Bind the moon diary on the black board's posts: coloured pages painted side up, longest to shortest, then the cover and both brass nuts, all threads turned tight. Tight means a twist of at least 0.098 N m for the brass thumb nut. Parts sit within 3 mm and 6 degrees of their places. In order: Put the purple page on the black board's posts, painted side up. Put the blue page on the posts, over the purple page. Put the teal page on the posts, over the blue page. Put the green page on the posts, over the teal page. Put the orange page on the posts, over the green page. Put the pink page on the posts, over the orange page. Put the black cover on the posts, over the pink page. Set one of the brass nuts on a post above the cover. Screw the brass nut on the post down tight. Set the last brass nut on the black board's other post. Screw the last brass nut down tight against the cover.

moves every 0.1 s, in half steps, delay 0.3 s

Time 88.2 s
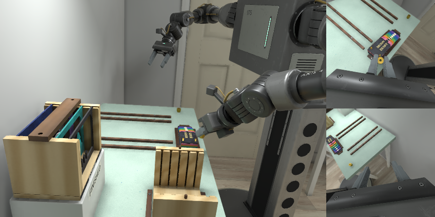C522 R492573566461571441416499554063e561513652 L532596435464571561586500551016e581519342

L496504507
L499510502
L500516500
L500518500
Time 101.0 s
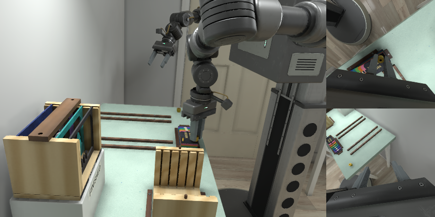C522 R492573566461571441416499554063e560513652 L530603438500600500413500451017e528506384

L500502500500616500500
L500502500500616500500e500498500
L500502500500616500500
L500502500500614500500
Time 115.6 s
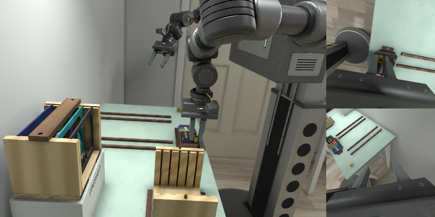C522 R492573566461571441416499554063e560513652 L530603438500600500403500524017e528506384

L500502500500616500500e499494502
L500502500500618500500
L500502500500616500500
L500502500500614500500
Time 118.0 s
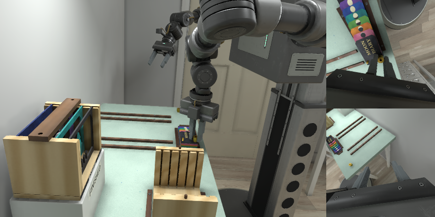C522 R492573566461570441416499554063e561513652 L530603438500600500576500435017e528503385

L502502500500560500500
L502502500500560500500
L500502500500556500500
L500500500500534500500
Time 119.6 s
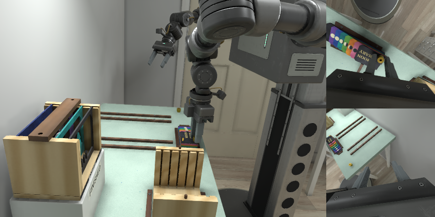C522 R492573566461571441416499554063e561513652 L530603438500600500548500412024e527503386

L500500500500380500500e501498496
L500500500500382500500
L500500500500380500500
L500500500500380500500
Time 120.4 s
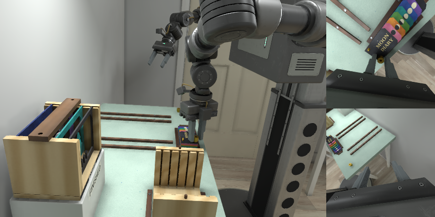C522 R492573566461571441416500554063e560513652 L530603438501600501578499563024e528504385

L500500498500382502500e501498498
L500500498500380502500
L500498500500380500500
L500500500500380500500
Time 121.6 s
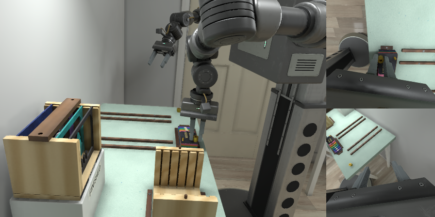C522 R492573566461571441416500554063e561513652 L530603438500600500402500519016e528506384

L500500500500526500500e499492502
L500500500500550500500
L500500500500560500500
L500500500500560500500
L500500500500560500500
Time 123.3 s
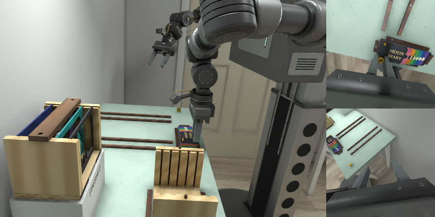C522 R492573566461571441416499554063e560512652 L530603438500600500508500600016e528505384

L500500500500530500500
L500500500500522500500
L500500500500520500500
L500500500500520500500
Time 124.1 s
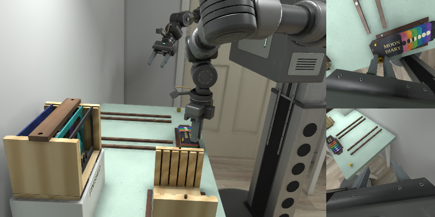C522 R492573566461571441416499554063e561513652 L530603438500600500556500583016e528505385

L500500500500498500500
hold
hold
hold
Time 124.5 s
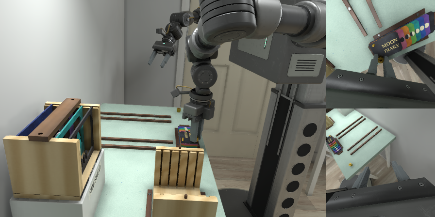C522 R492573566461571441416500554063e561513652 L530603438500600500566500575016e528504385

hold
L500500500500516500500
L500500500500534500500
L500500500500542500500
L500500500500542500500
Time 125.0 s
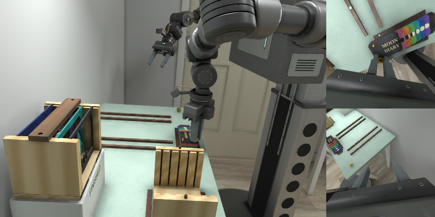C522 R492573566461571441416500554063e561513652 L530603438500600500564500577016e528505385

L500500500500528500500
hold
hold
L500500500500500500511
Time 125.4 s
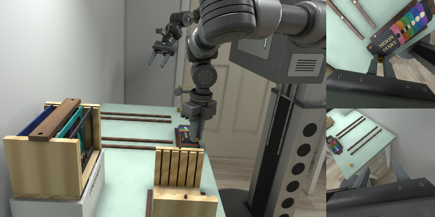C522 R492573566461571441416500554063e561513652 L530603438500600500583500556016e528505385

hold
hold
hold
L500496502
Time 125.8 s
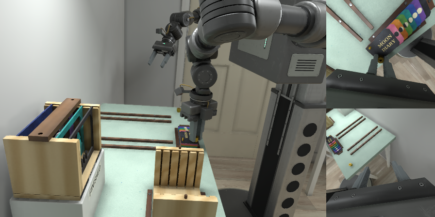C522 R492573566461571441416500554063e561513652 L530603438500600500584500555017e528505385

L500480508502500501500
L497466523505500503500
L494468559514502509500e491480523
L491480597522502515507e480498538
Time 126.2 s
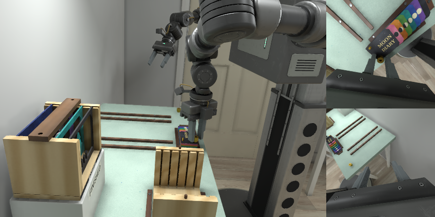C522 R492573566461571441416500554063e561513652 L529602439500600501584500555027e528503385

L488492618527502518500e474520547
L487500625529502518500e473534552
L487502625531502517500
L487502625531502517500
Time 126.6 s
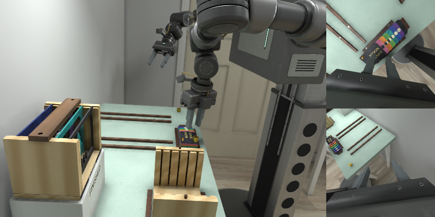C522 R492573566461571441416499554063e561514652 L527597456490598514584500554034e524503392

L487502625531502519500
L487504625529502520500
L487504625529502520500e490572552
L487504625531502517500e497574546
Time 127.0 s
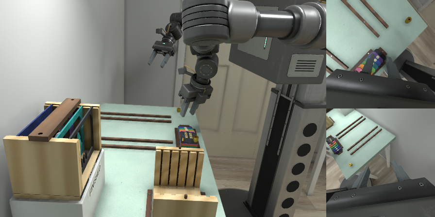C522 R492573566461571441416499554063e561514652 L525597483479591535585499553034e519513403

L486508619531502517500
L487516608527502516500
L492526576519502512500
L495530540512502507500
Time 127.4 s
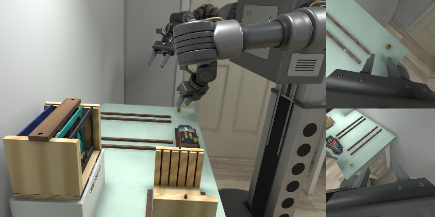C522 R492573566461571441416500554063e561513652 L522599509469578554586499551034e518529414

L497522513505500505500
L499510502
hold
hold
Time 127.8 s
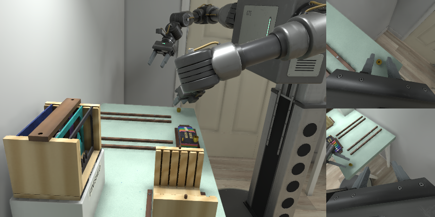C522 R492573566461571441416500554063e561513652 L520604520465571561586500550034e522543416

hold
hold
hold
L500514500
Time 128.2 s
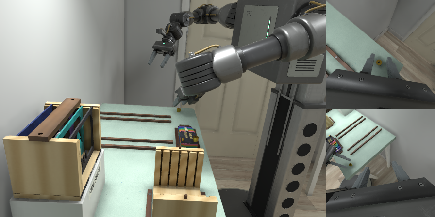C522 R492573566461571441416500554063e561513652 L520604520464571561586500550034e522543416

L500528500
L500532498
L501526498
L502514500
L500504500
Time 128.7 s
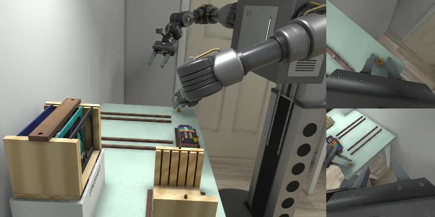C522 R492573566461571441416500554063e561513652 L520608520464571561586500551034e524547415

L500500500
L500500500500500500477
hold
hold
hold
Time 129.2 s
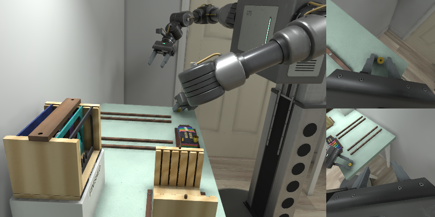C522 R492573566461571441416500554063e561513652 L520610520464571561586500550034e525549415

hold
hold
L502500500500500500493
hold
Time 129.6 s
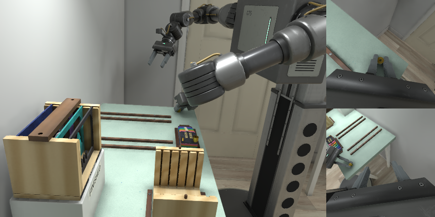C522 R492573566461571441416500554063e561513652 L520610520464571561586500550017e525549415

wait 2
L500474498
L499450488
L500442451
L501450411e502446413
L500466383e526462376
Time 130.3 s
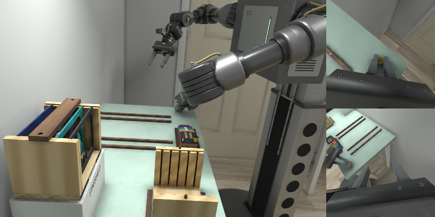C522 R492573566461571441416500554063e561513652 L520607520464571561586500551017e523545415

L501482370e550478358
L503492368e569486353
L503494370e585486358
L502492372e597482367
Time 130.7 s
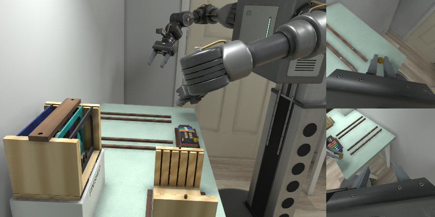C522 R492573566461570441416500554063e561513652 L521598500464571561586500551017e528537391

L501492370500502500500e608474377
L501492370e615466388
L503494368e620462403
L502494372
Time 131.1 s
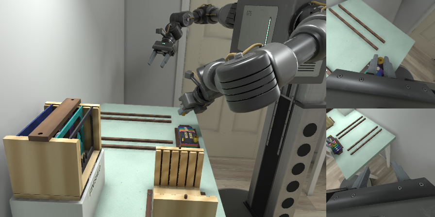C522 R492573566461570441416500554063e561513652 L521596472464571561586500550017e548533363

L502496382
L501498411
L500502442
L499504471
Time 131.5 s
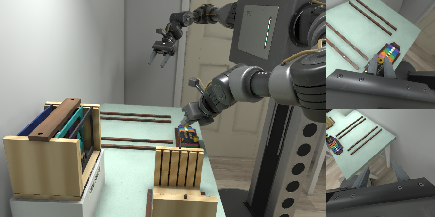C522 R492573566461571441416499554063e561513652 L522595445465571562587500550017e573525346

L499502488
hold
hold
hold
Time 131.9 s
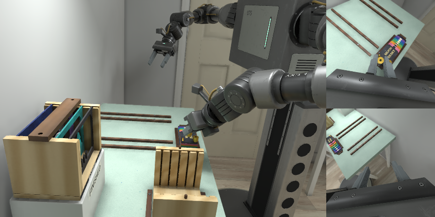C522 R492573566461571441416500554063e561513652 L522595434465571561587500550017e581524343

hold
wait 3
L494504510
L488508519
L484510527
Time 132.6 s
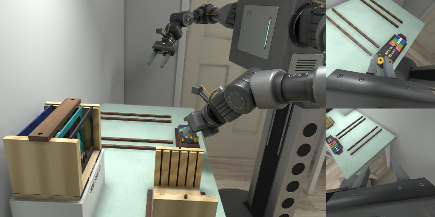C522 R492573566461571441416499554063e561513652 L522595434465571561587500550017e581524343

L484510527
L488506519
L494504510
L499510502
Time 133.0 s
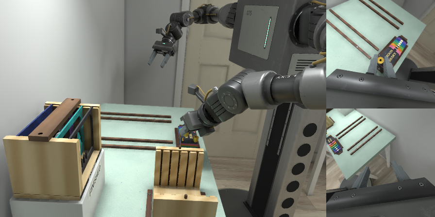C522 R492573566461571441416500554063e561513652 L519597438465571561587500550017e575526345

L502516500e497504503
L502518500
L500516500
L500510500
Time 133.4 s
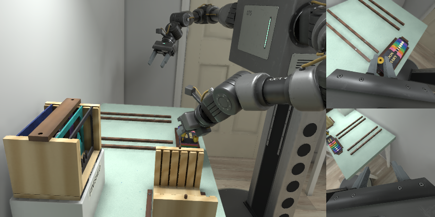C522 R492573566461571441416499554063e561513652 L518599440465571561587500550017e573527346

hold
hold
L500500500500500500510
hold
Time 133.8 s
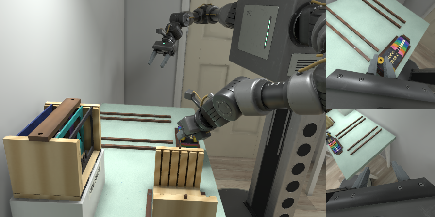C522 R492573566461571441416499554063e561513652 L518601440465571561587500550017e573528347

hold
hold
L500502500488500493500
L502504500466502477500
L502504500442502467500
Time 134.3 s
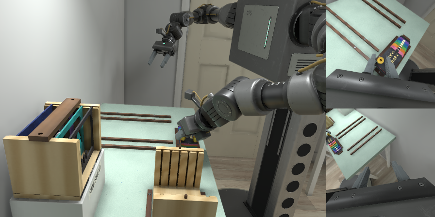C522 R492573566461571441416500554063e561513652 L518601440465571561587500550027e573528347

L501504496427500460500
L500502492426490458500
L500498490441460461500
L502498491460428471500
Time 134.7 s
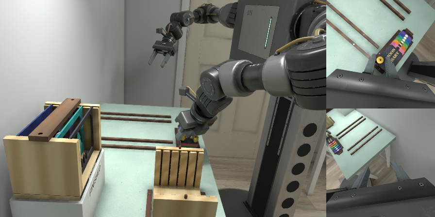C522 R492573565461571441416499554063e561513652 L519602440480590539587498549027e547516361

L502500493480408484500
L501500496493398496500
L500500498500394500500e499498504
L500500500500394500500e499490502
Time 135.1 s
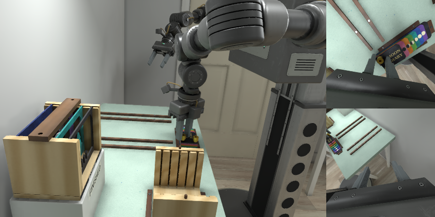C522 R492573566461571441416500554063e561513652 L519602438499600501564499577027e529508383

L500500502500394500500
L500500502500394500500
L500500500500394500500e499496502
L500500498500392500500e496480509
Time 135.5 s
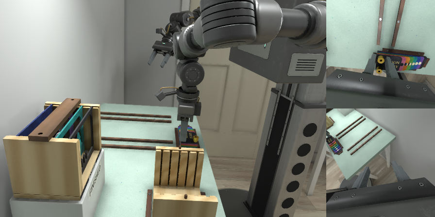C522 R492573566461571441416499554063e561514652 L519602438500600500492500600027e528508384

L500500500500394500500
L502500500500394500500
L502500500500394500500e501504496
L500500500500394500500
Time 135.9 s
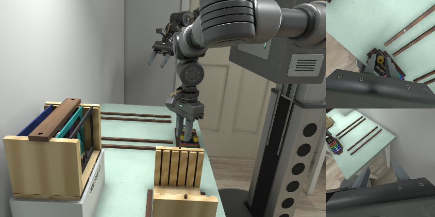C522 R492573566461571441416499554063e561513652 L519602438500600500424500565027e528507385

L500500500500394500500
L500500500500396500500e501504496
L500500500500396500500e498484507
L500500500500394500500
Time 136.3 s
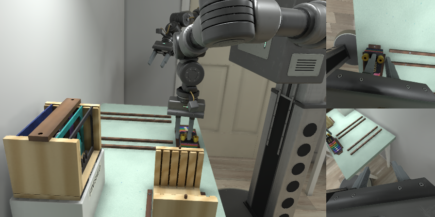C522 R492573566461571441416499554063e561513652 L519602438500600500400500494027e528508384

L500498500500394500500e500496500
L500500500500400500500
L500500500500418500500
L502500500500438500484
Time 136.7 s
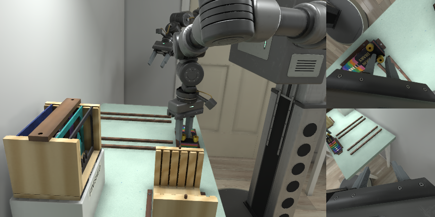C522 R492573566461571441416500554063e561514652 L519602438500600500433500426027e528507385

L500500500500468500500
L500500500500490500500
L500500500
hold
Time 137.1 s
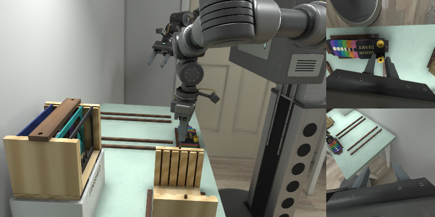C522 R492573566461571441416500554063e561513652 L519602438500600500481500402020e528508384

L500500500500500500493
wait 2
L500500500500546500500e499494502
L500500500500594500500
L500500500500614500500e499490502
L500500500500612500500
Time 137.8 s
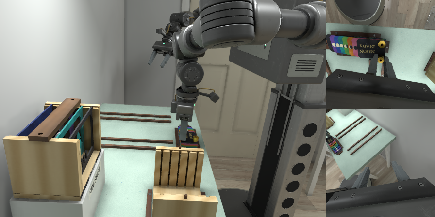C522 R492573566461571441416499554063e561513652 L519602438500600500480500402017e528508384

L500500500500612500500e499490502
L500500500500614500500
L500500500500614500500e499488502
L500500500500612500500
